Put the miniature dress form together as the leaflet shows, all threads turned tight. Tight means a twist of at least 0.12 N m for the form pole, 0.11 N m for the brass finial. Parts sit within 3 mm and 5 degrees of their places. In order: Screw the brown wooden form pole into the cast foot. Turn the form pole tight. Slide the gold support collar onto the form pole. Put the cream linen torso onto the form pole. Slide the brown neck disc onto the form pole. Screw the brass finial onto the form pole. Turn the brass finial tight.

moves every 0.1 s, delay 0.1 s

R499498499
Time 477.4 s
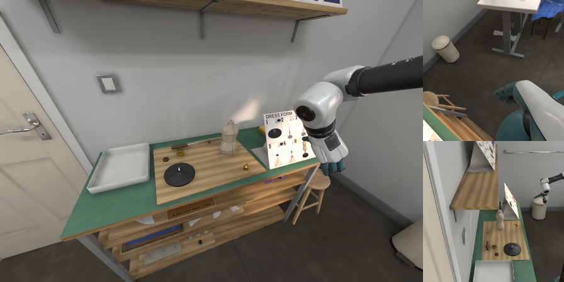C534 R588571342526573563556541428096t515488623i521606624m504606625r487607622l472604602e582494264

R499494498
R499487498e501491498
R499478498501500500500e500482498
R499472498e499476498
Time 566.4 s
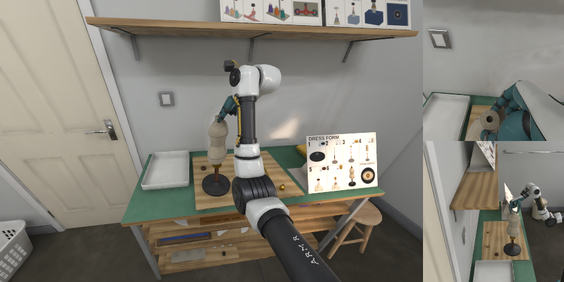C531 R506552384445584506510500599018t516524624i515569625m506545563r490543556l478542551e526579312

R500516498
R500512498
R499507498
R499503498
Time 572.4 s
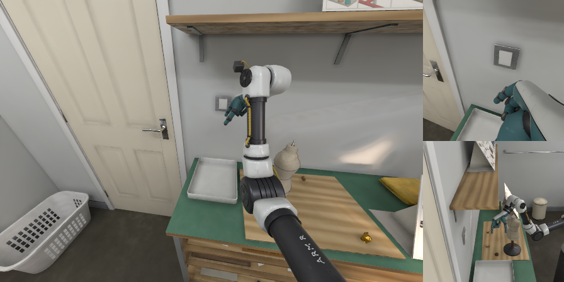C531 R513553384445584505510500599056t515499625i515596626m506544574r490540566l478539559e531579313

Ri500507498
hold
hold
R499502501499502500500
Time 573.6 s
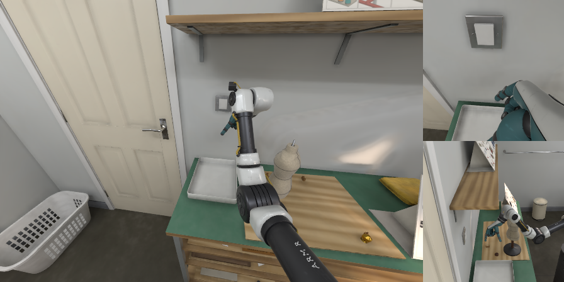C531 R515573396443582509537516591061t515495625i515597626m506544574r490540566l478539559e529585311

R499537515496516500500i500498499
R496538514498515499500
R494538514499515499500t500506499i500497499r501500500
R492537511500516499500t500498499i500497500
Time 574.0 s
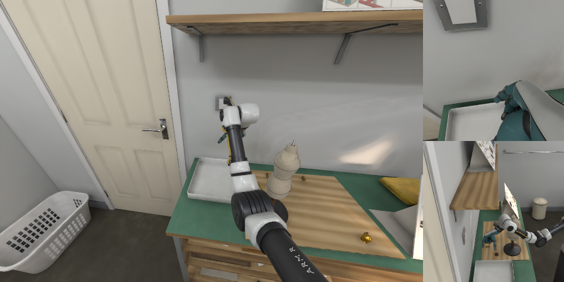C531 R515590403446582517556521580056t515498625i515594625m506544574r489540566l478539559e526590308

R494536508501517498500t500505501i500491501m500500498r500500498l501500499
R503535502499517496500t500504499i500496498m500500501r499500500l501500500
R513533495496517495500i500495493m500500501r500500501
R521530490494517495500t500506494i500499495r500500501l500500501
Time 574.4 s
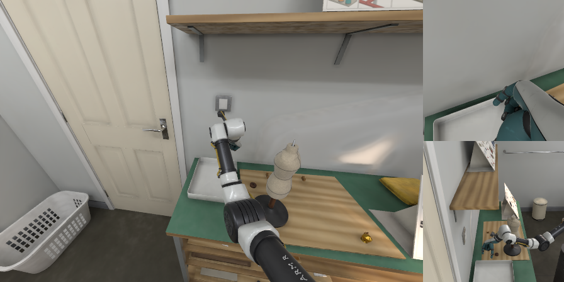C531 R516605406454585527574519564048t515503625i515587625m506544574r490540565l479539559e521596305

R525527487493517494500t500503500i500495496m500500499
R528524484493516494500t500498500i500498495m500500499
R529521482492516494500t500502496i500496492m500499500
R530519481492516494500t500503492i500498492m500500501
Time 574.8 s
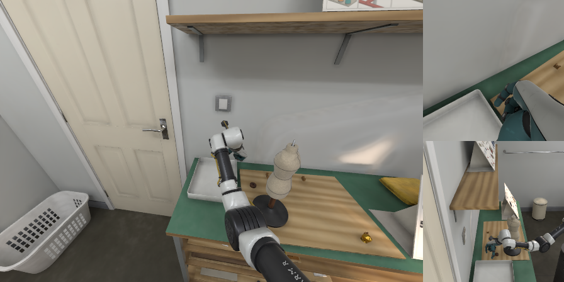C531 R527617401468590528588518543043t516505623i515582617m506544574r490540566l478539560e521600302

R530518480493516494500t499507489i500497493
R529517479493516493500t499504492i500497495
R529516478493516493500t500505493
R530517477494517492500t501504494
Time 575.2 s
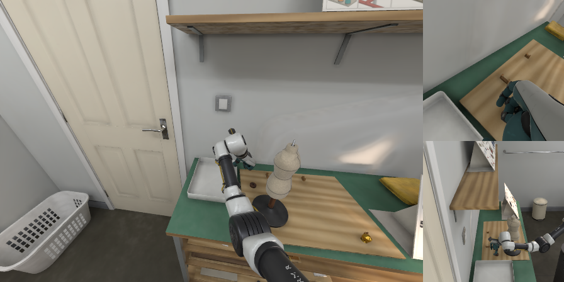C531 R540625393482595524597513519034t515512612i516578608m506544575r490540566l478539560e524604300

R530520476494518492500t500501500i500499499m500500499
R527521478495517492500t500504501i501495499m500500498r500500498l500500498
R522522483496513493500t500501499i500499499m500500499r500500499l501500500
R513518490497508496500t500505497i500497499m500500499r500500499l501500499
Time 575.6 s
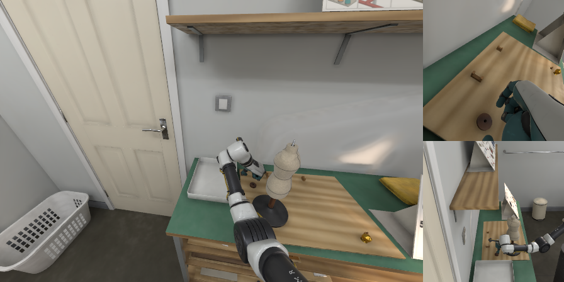C531 R552634384498598519600503495029t515516610i516575607m506544573r490540565l478539559e528608298

R506513495499504498500t501500497i500502501m500500501r500500501l500500501
R501505498l500500501
hold
R499498499
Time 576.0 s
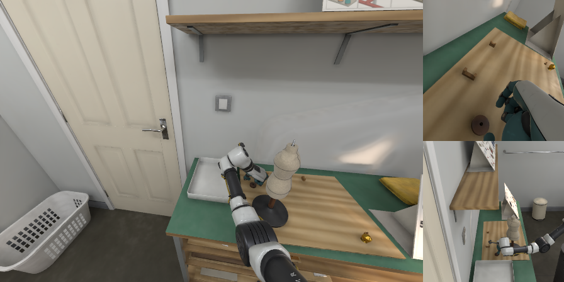C531 R555640382502598518599500489029t516517607i516577608m506544574r490540566l479539560e529610297

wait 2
R499502500
R500506501499500500500
R500513502
R500517503
